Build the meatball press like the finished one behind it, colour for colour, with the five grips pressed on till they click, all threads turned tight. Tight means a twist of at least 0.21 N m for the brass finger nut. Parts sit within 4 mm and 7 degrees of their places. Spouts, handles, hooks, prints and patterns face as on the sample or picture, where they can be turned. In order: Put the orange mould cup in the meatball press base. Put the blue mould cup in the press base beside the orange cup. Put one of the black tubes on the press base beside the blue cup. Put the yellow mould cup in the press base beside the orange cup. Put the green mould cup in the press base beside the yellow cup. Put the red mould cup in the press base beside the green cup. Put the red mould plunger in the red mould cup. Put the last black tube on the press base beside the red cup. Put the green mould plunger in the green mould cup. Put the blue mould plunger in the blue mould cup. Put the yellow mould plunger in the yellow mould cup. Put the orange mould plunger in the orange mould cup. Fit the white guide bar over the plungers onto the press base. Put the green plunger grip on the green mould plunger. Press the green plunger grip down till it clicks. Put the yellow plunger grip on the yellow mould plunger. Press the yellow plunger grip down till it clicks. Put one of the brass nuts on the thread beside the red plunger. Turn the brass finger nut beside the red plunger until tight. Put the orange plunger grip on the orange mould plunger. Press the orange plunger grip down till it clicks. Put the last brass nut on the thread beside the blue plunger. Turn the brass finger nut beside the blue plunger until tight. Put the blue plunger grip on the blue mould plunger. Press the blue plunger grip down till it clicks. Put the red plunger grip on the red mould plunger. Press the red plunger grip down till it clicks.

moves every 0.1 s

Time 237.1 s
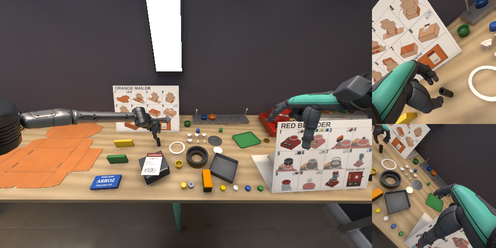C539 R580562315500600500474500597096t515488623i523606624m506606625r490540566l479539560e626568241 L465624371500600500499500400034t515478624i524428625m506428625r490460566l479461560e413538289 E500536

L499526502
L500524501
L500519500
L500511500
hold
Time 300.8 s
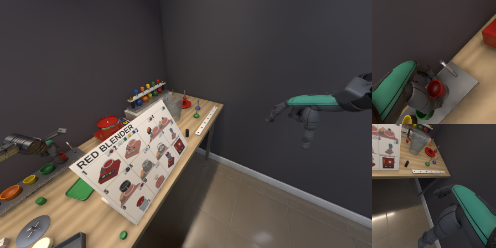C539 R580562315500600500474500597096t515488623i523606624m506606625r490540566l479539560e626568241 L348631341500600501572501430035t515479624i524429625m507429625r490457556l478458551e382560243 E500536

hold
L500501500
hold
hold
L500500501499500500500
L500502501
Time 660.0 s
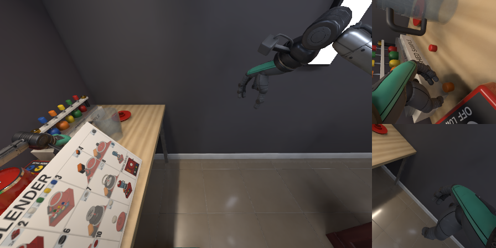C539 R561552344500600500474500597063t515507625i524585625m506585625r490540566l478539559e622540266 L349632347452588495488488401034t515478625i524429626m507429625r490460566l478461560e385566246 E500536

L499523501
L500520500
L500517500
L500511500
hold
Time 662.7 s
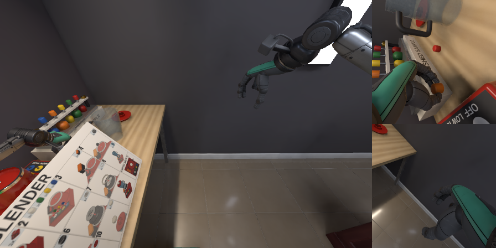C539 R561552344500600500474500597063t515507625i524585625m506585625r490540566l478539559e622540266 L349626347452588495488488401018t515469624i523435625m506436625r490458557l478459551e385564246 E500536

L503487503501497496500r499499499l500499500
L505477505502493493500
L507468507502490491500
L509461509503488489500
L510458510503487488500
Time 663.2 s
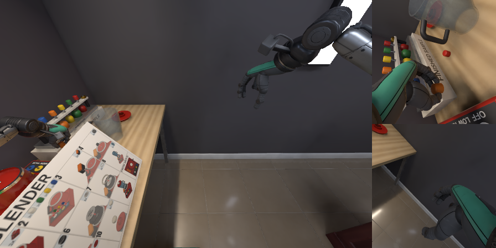C539 R561552344500600500474500597063t515507625i524585625m506585625r490540566l478539559e622540266 L352617349461592493497491400018t515469624i523435625m506436625r490458556l478458551e384562248 E500536

L510458510503486487500
L510458509503486488500
L510458509505486488500e500489509
L510458508506486489500e500490508
L509459508506487489500
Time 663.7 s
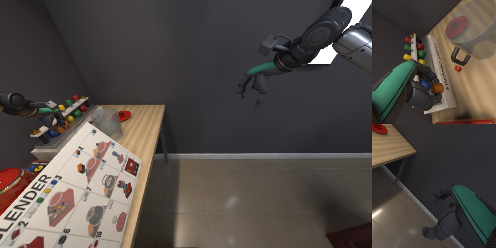C539 R561552344500600500474500597063t515507625i524585625m506585625r490540566l478539559e622540266 L358594355486599494522497403018t515469624i523435625m506436625r490458556l478458551e385558252 E500536

L509461508506487490500
L508467507505489491500
L506475505504492493500
L503485503502495496500
L501493501
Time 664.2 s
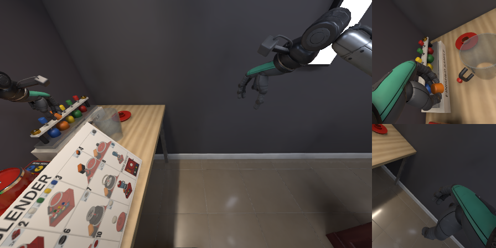C539 R561552344500600500474500597063t515507625i524585625m506585625r490540566l478539559e622540266 L362580358500600500538500407018t515469624i523435625m506436625r490458556l478458551e386556256 E500536

hold
hold
B500499501
B498492507
B496480517
B494468529
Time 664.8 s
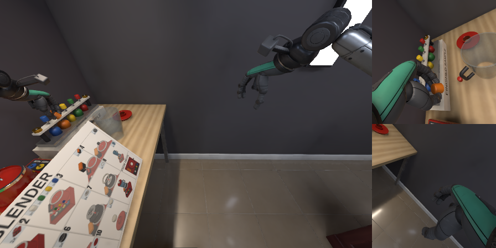C539 R561552344501600499474501597063t515507625i524585625m506585625r490540566l478539559e624540265 L363581358500600500538500408018t515469624i523435625m506436625r490458556l478458551e388556256 E500536

L506495498 B493460535
B492460535
B493468528
B496482517
B498495509
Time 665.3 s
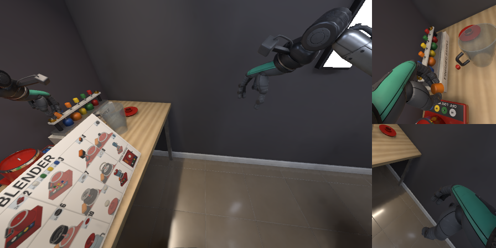C539 R560553344499600500474500597063t515507625i524585625m506585625r490540566l478539559e619540267 L362578358499600500538501408018t515469624i523435625m506436625r490458556l478458551e383557257 E500536

B498502513
B496504526
B493504540
B490504552
B488504562
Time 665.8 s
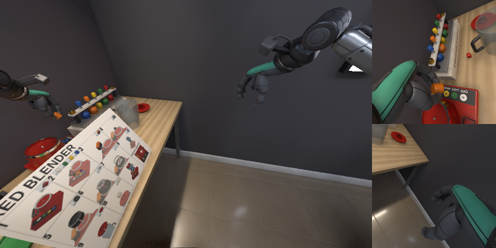C539 R561553344500600499474501597063t515507625i524585625m506585625r490540566l478539559e622540265 L362580358500600500538500408018t515469624i523435625m506436625r490458556l478458551e386556256 E500536

B486504571
B485505578
B485506582
B485506584
B485506582
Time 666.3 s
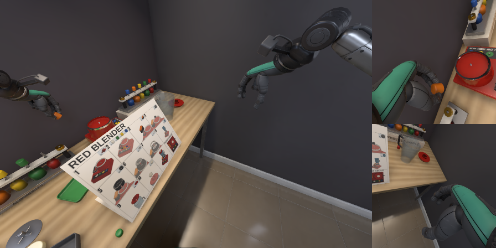C539 R561552344500600500474501597063t515507625i524585625m506585625r490540566l478539559e622540266 L363580358500600500538500408018t515469624i523435625m506436625r490458556l478458551e386556256 E500536

B485506579
B486506574
B488505566
B490504556
B492503544
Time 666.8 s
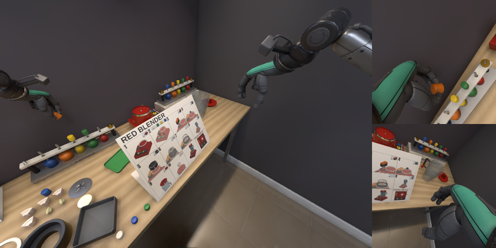C539 R561552344500600500474500597063t515507625i524585625m506585625r490540566l478539559e622540266 L363580358500600500538500408018t515469624i523435625m506436625r490458556l478458551e386556257 E500536

B494503532
B497502518
hold
hold
hold
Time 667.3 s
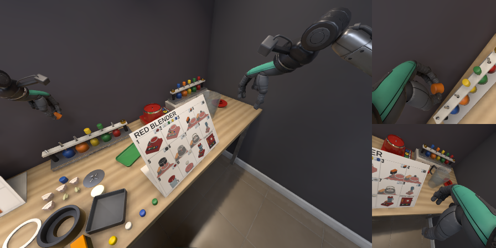C539 R561552344500600500474500597063t515507625i524585625m506585625r490540566l478539559e622540266 L363580358500600500538500408018t515469624i523435625m506436625r490458556l478458551e386556256 E500536

hold
hold
hold
hold
hold
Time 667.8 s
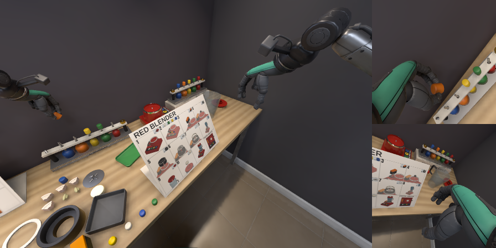C539 R561552344500600500474500597063t515507625i524585625m506585625r490540566l478539559e622540266 L362580358500600500538500408018t515469624i523435625m506436625r490458556l478458551e386556256 E500536

hold
L501505500498500503500
L501511501496500507500
L503519502493499511500
L503524503491499513500
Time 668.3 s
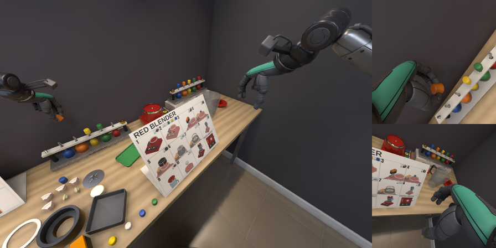C539 R561552344500600500474500597063t515507625i524585625m506585625r490540566l478539559e622540266 L362584358492600495539499408018t515469624i523435625m506436625r490458556l478458551e387557258 E500536

L504528503489499515500
L503528503489499516500
L503527503490499516500t501492498i499507498m500505498r500499499
L503525503491499515500t501493498i499506498
L502520502493500511500m500504498
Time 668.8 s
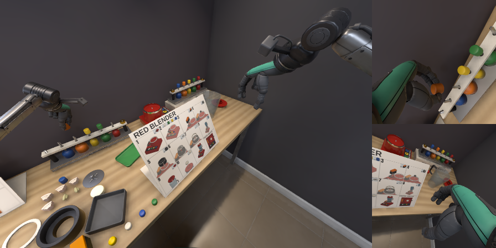C539 R561552344500600500474500597063t515507625i524585625m506585625r490540566l478539559e622540266 L363596359469593479541493409018t515469624i523436625m506436625r490457556l478458551e392561264 E500536

L502513501495500508500
L500506500
hold
L500500500
L500500500500500500500
hold
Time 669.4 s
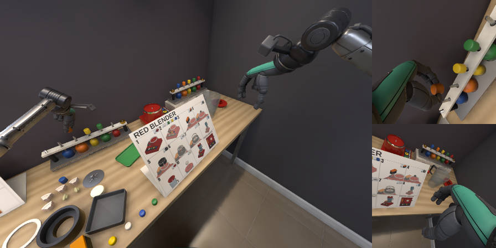C539 R561552344500600500474500597063t515507625i524585625m506585625r490540566l478539559e622540266 L363600359460588474542492410019t515470624i523436625m506437624r490457556l478458551e394562266 E500536

L500504500
L498513501499500499500
L497519501
L498519501
L499513500499500500500
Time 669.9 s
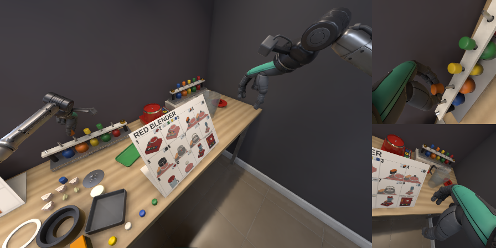C539 R561552344500600500474500597063t515507625i524585625m506585625r490540566l478539559e622540266 L362607360461588473542490410019t515470624i523436625m506437624r490457556l478458551e395564266 E500536

hold
L500500500500500500500
hold
hold
L500501500
L500502500
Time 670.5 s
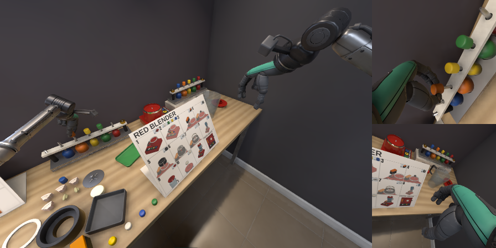C539 R561552344500600500474500597063t515507625i524585625m506585625r490540566l478539559e622540266 L362608360461588472542490410019t515470624i523436625m506437624r490457556l478458551e395564267 E500536

L500504500
L500505500
L500507500
L500506500
L500504500
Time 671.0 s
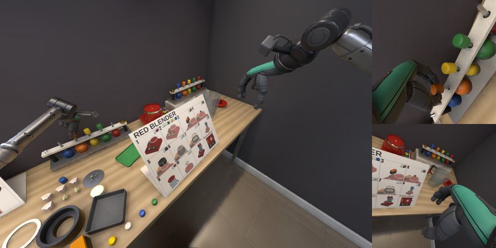C539 R561552344500600500474500597063t515507625i524585625m506585625r490540566l478539559e622540266 L362611360461588472542490410019t515470624i523436625m506437624r490457556l478458551e396565267 E500536

hold
hold
hold
L500500499i500504499m500502499
L500501499t500494499i500503500
Lt500498500i500501500m500501500
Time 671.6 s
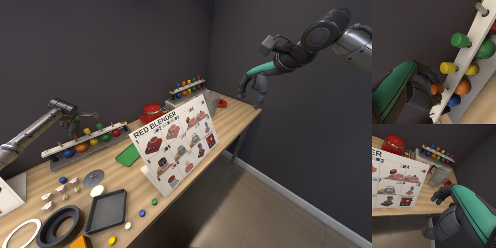C539 R561552344500600500474500597063t515507625i524585625m506585625r490540566l478539559e622540266 L362612360461588472542490410019t515470624i524436625m506436624r490457556l478458551e396566267 E500536

Lt500501500i499500500m500500499
L500500500t500501500i500499500m500499500
Lt500502500i500498500m500498500
hold
hold
Lt500501500m500499500r500502504l501502502
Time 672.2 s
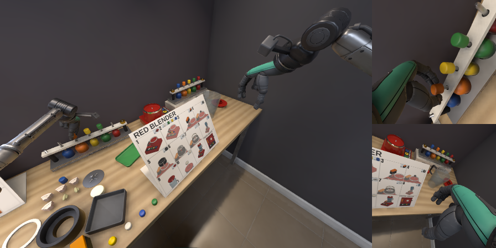C539 R561552344500600500474500597063t515507625i524585625m506585625r490540566l478539559e622540266 L362612360461588472542490410024t515473624i523434625m506434624r490457556l478458551e396566267 E500536

Lt500501500i500499500m500498501r500501504l501502503
L500498500502500497500r500502507l501502506
L499496499504499494500t500501500
L498493498507499490500i500499500m500499500r500500503
L498492498510499487500r500500502l500500502
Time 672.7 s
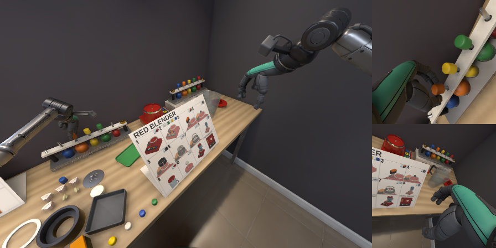C539 R561552344500600500474500597063t515507625i524585625m506585625r490540566l478539559e622540266 L362611360468592476542491410026t515474624i523432625m506432625r490459563l479461557e394565265 E500536

L497491498512499485500r500500502l500500502
L497491498512499484500
L497491498512499484500r500500501
L497492499511499485500
L496493501508499489500
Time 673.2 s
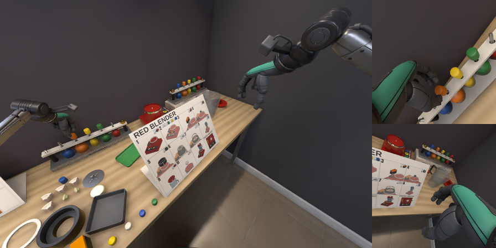C539 R561552344500600500474500597063t515507625i524585625m506585625r490540566l478539559e622540266 L362607360493600495542498409027t515474624i523432625m506432625r490459565l479461559e389565257 E500536

L496494503505500493500
L497497503503500497500
hold
hold
Lt500498500i500502500m500503500
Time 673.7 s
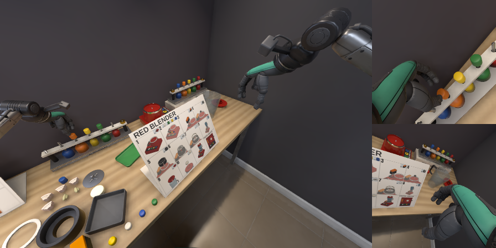C539 R561552344500600500474500597063t515507625i524585625m506585625r490540566l478539559e622540266 L361605361500600500543501410027t515474624i523432625m506432625r490459565l479461559e389564256 E500536

Lt500495500i500504500m500505500
Li500504500m500505500
Lt500496500i500505500m500505500
Lt500496500i500505500m500505500
Lt500496500i500505500m500505500
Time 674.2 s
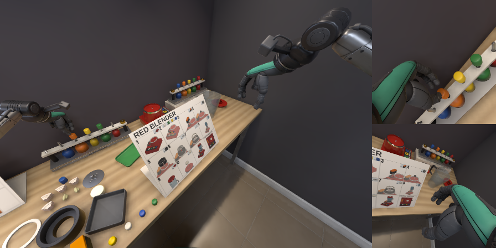C539 R561552344500600500474500597063t515507625i524585625m506585625r490540566l478539559e622540266 L361606361500600500543500410013t515467624i523439625m506440625r490459565l479461559e389564256 E500536

Lt500496500i500505500m500505500
Lt500496500i500505500m500505500
Lt500496500i500505500m500505500
Lt500496500i500505500m500505500
Lt500496500i500505500m500504500
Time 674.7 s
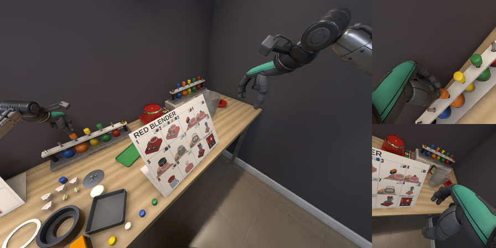C539 R561552344500600500474500597063t515507625i524585625m506585625r490540566l478539559e622540266 L361606361500600500543500410000t515461624i524447626m506448626r490459565l479461559e389564256 E500536

Lt500496500
Lt500499500
Lt501494498i499504498m500503498l500500499
Lt501490496i499506498m500505497r500500497l501500497
Lt501491497i499505498
Lt500497499i500502499m500502499r500500497l501499497
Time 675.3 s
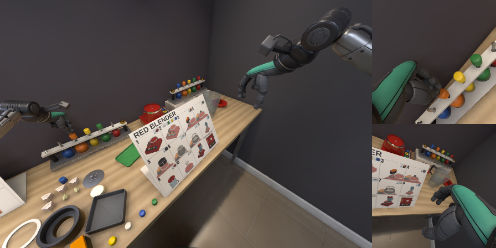C539 R561552344500600500474500597063t515507625i524585625m506585625r490540566l478539559e622540266 L361606361500600500543500410000t515458624i524450625m507450625r490459562l479461556e389564256 E500536

Lr500500497
Ll500499498
L501501500r500499498
L501503500r500499499
L501505500e499498500
L500506500
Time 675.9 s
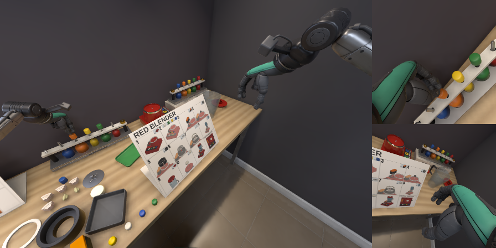C539 R561552344500600500474500597063t515507625i524585625m506585625r490540566l478539559e622540266 L361607361500600500543500410000t515459624i524450625m507450625r490459560l479460554e389565256 E500536

L499505500l500500501
L500506499t500494498i499503499m499503499r500500501
Lt501490497i498505499m499505498r499500500l501500500
Lt501488496i498506498m499506497r500499498l500499498
hold
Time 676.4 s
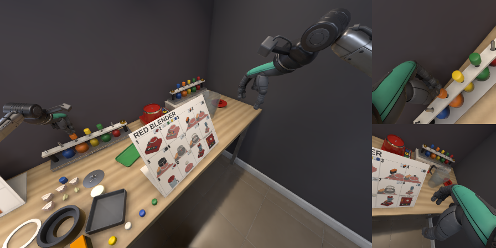C539 R561553344500600500474500597063t515507625i524585625m506585625r490540566l478539559e622540266 L361607361500600501543501410000t515457624i524450625m506450625r490458559l478459554e388564256 E500536

Lr500499497l500499498
L499506500l500500498
L499509500r500499498l500500498
L499512500
L499515500
